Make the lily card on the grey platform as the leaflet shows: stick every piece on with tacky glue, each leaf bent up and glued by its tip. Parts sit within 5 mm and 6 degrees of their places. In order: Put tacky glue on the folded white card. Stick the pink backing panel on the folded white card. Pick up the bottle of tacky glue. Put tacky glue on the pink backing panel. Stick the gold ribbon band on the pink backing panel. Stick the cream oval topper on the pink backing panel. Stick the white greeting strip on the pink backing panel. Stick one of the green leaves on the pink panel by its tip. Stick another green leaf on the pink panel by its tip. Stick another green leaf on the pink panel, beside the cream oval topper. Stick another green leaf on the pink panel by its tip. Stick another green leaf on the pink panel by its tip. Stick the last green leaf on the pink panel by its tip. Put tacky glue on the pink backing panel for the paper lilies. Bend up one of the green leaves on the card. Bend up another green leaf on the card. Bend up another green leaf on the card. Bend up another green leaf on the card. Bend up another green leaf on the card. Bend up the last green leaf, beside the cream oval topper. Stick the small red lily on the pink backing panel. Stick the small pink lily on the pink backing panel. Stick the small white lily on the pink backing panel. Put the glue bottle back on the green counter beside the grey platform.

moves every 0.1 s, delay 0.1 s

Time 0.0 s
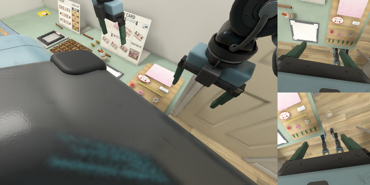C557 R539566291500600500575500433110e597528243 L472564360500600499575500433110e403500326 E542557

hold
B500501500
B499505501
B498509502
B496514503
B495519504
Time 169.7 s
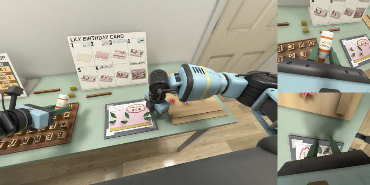C549 R519618314505600498557495418036e592560304 L419595310520567572596500473033e356550213 E490549

R499495500
R501497501
R503500502
R502502502
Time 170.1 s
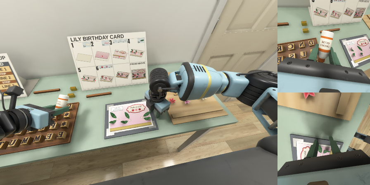C549 R519617315504600497557496418036e593559304 L419595310520567572596500473033e357550213 E490549

hold
R498501499
R497500497
R497497497
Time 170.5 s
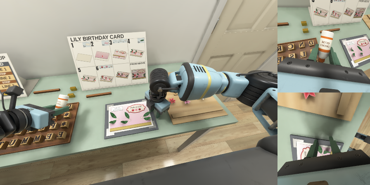C549 R519618315504600497557495418036e593559304 L419595310520567572596500473033e356550213 E490549

R497494498
R497493498
R496493497
R495494497
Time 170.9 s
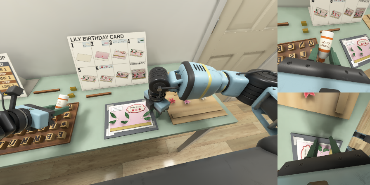C549 R518615314504600498557496418036e592558304 L419595310520567572596500473033e356550213 E490549

R495495497
R493495495e494495503
R491496493
R489497493
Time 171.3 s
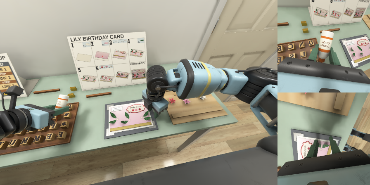C549 R515613312504600498557496418036e590557305 L419595310520567572596500473033e356550213 E490549

R489499493
R494499496
R498500498
R500500500
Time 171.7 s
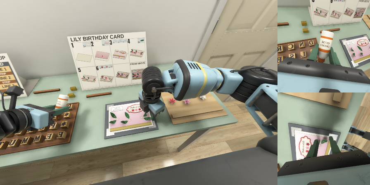C549 R512612310504600497557495418036e587557306 L419595310520567572596500473033e356550213 E490549

hold
hold
hold
R500496500
R498492500500498500539
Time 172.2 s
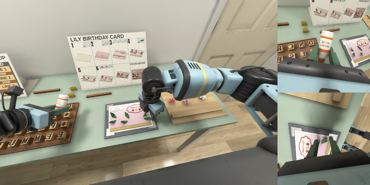C549 R512612310504600497557495418036e587557306 L419595310520567572596500473033e356550213 E490549

R490490502500492501500
R481491505500485501500
R468496507501475502500
R457501509501466503500
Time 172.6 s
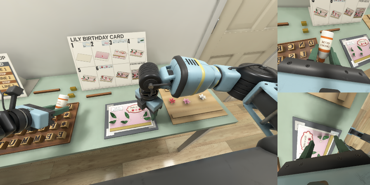C549 R506608311503600498570496429075e579555308 L419595310520567572596500473033e356550214 E490549

R452503510501461503500
R451504510501460502500
R451504510501460502500
R454505510501462502500
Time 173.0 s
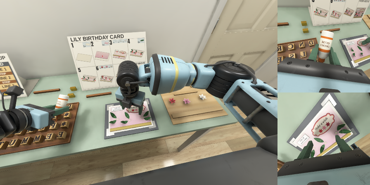C549 R485610315500600500598500480075e559555310 L419595310520567572596500473033e356550213 E490549

R463508508502470502500
R473511505502479501500
R485512503501488501500
R495510502500495501500
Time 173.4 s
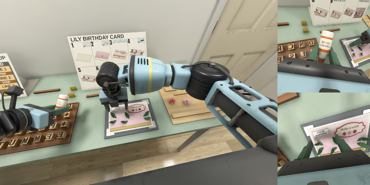C549 R470614318498600501598502521075e548556308 L419595310520567572596500473033e357550213 E490549

hold
R500501500
hold
hold
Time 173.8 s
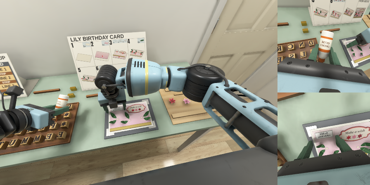C549 R469616319497600501597502523075e548557308 L419595310520567572596500473033e356550213 E490549

R499504500
R499507500500499500500
R499507499
R499506499
hold
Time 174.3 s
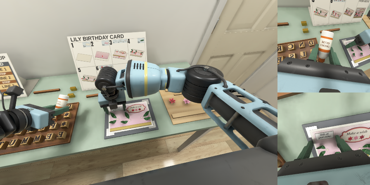C549 R469618319497600501597502524075e547558308 L419595310520567572596500473033e356550213 E490549

hold
hold
R500500500
R500501500
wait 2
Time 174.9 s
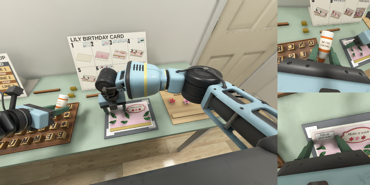C549 R469619319497600501597502524075e547558308 L419595310520567572596500473033e356550213 E490549

R501500498
R501500496
hold
hold
hold
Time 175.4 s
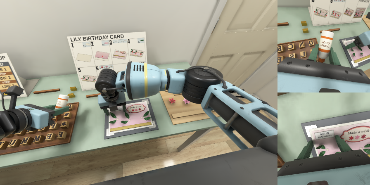C549 R469619318497600501597502524075e547558308 L419595310520567572596500473033e356550213 E490549

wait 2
R500499499
R500497499
R501495499
R501494499
R499497501
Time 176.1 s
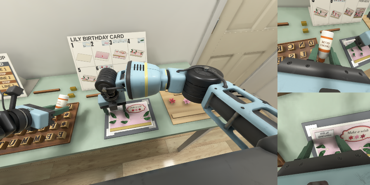C549 R469617317497600501597502524075e548557308 L419595310520567572596500473033e356550213 E490549

R498501502
R498503502
R500504501
R502503498
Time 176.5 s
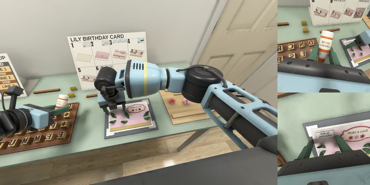C549 R469618318497600501597502524075e547558308 L419595310520567572596500473033e356550213 E490549

R503501496
R502497496
R502494497
R502493497
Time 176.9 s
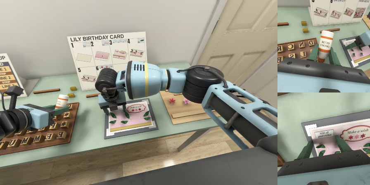C549 R469617317497600502597502524075e548557308 L419595310520567572596500473033e357550213 E490549

R502493496
R502494495
R503495495
R504495493
